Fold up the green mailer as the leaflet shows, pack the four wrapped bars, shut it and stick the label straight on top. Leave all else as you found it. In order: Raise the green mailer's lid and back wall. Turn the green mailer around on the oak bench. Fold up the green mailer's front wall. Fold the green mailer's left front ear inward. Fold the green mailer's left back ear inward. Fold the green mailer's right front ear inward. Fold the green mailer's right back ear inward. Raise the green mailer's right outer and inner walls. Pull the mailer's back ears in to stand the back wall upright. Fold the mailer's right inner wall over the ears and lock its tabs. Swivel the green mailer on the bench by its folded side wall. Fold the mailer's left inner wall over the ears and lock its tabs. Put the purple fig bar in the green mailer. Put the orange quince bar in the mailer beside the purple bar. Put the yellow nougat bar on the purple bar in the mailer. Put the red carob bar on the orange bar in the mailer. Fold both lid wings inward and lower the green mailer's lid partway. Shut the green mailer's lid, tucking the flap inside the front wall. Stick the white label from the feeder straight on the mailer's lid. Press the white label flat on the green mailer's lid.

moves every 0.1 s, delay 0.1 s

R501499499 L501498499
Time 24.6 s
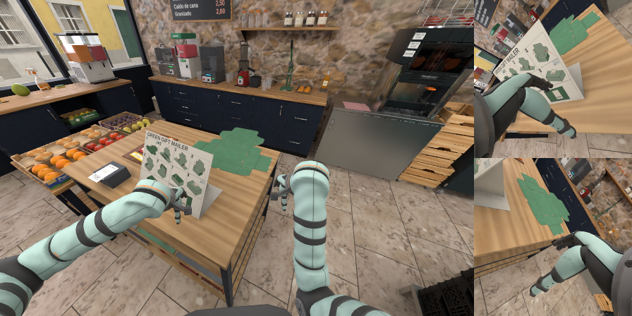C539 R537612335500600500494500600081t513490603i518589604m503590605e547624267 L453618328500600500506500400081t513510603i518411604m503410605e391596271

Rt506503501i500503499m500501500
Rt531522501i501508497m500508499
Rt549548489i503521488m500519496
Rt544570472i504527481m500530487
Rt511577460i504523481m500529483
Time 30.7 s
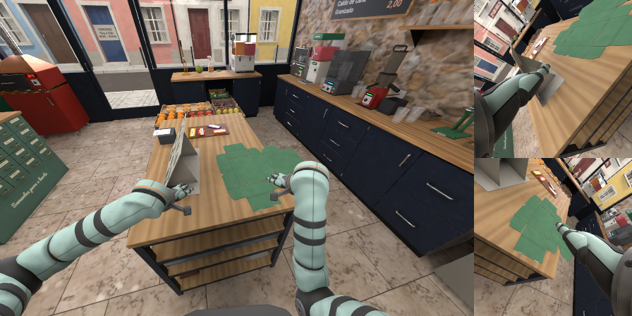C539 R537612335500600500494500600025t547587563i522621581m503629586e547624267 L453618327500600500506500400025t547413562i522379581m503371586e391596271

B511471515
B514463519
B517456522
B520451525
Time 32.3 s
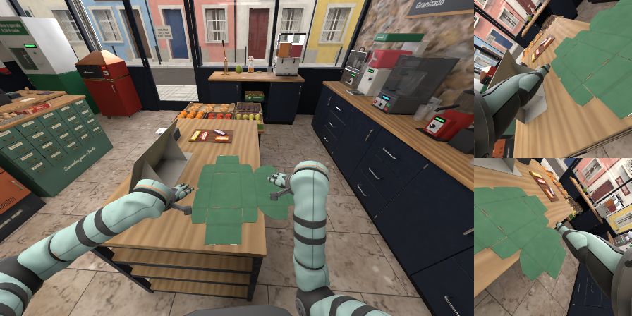C539 R537612335500600500494500600025t547587563i522621581m503629586e546624267 L452618327500600500506500400025t547413562i522379581m503371586e390596270

B513468517
B510475513
B506483509
B503492505
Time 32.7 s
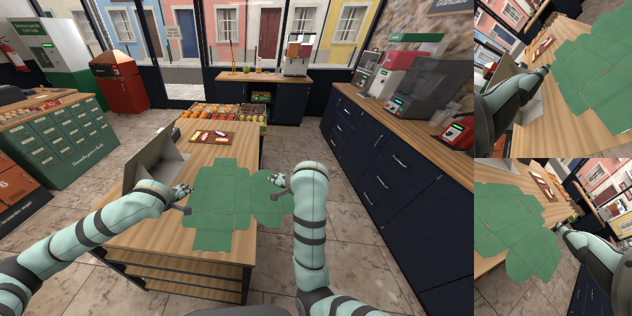C539 R537612335500600499494501600025t547587563i522621581m503629586e545624266 L452618327500600500506500400025t547413562i522379581m503371586e389596270

R497497497
hold
hold
hold
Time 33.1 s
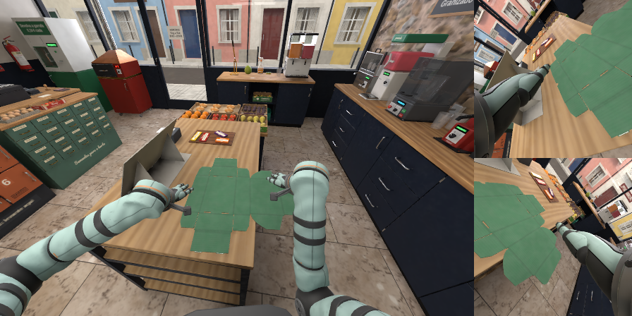C539 R537612335500600500494500600025t547587563i522621581m503629586e547624267 L453618327500600500506500400025t547413562i522379581m503371586e391596271

hold
hold
hold
hold
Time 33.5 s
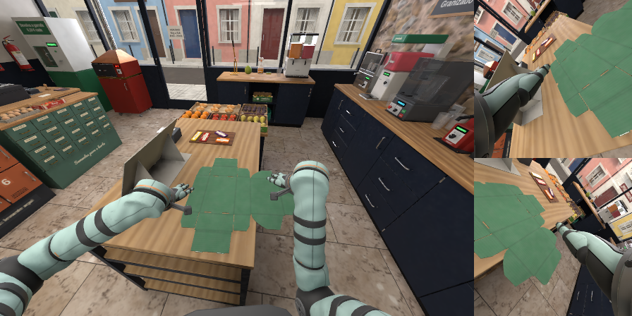C539 R537612335500600500494500600025t547587563i522621581m503629586e547624267 L453618328500600500506500400025t547413562i522379581m503371586e391596270

hold
R500501499e508503502 L500501499
R501508499e519510505 L501508499e498505502
R502517500e526518508 L502516499e496511504
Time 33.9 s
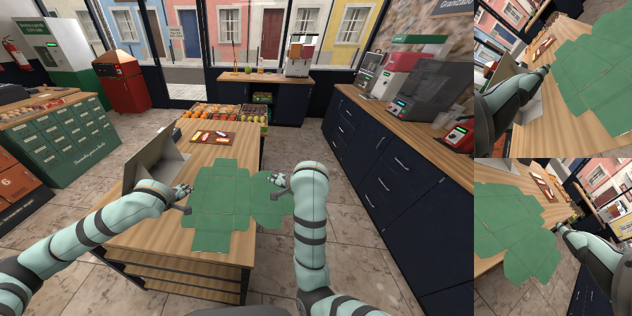C539 R537612336500600500494500600025t547587563i522621581m503629586e548625267 L453618328500600500506500400025t547413562i522379581m503371586e391596271

R502523500e530522508 L501522500e496517505
R501526500e533522508 L500526500e496519503
R500523499e527520508 L500523499e497519504
R500519499e520518509 L500519499500500500500e498518505
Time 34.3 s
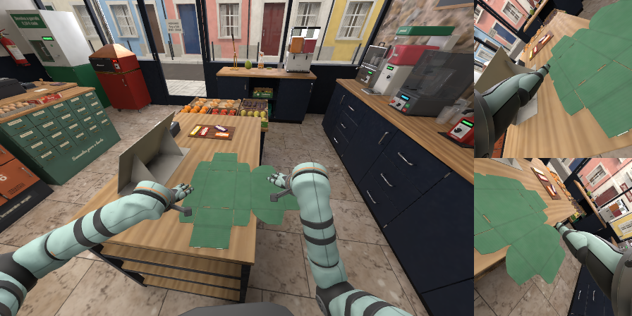C540 R537614333501600500494500600025t547587563i522621581m503629586e562624268 L453620325500600500506500400025t547413562i522379581m503371586e389594269

R500518499e520516510 L500518499e497517506
R501518498e517517509 L501517499e497516506
R501515498e506519508 L501515499e496514508
R501508499e503515512 L500508499e496509509
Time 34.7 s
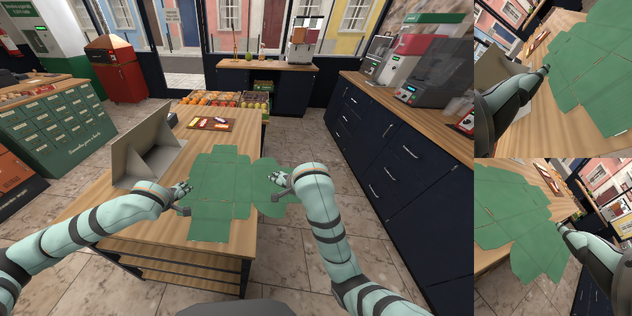C541 R538613330500600500494500600025t547587563i522621581m503629586e571624268 L453619322500600500506500400025t547413562i522379581m503371586e388592268

Re507505510 Le497501506
hold
hold
L501499497
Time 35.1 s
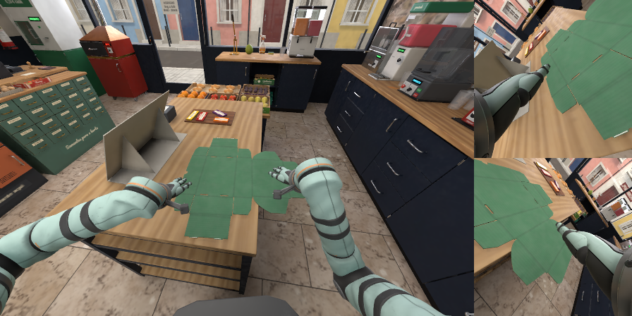C543 R538609327500600500494500600025t547587563i522621581m503629586e573620268 L453616319500600500506500400025t547413562i522379581m503371586e387587268

hold
R500505494502498501500 L501502502501502500500
R501522478508492503500 L502510508502507499500
R502536463515487504500 L504516513503512499500
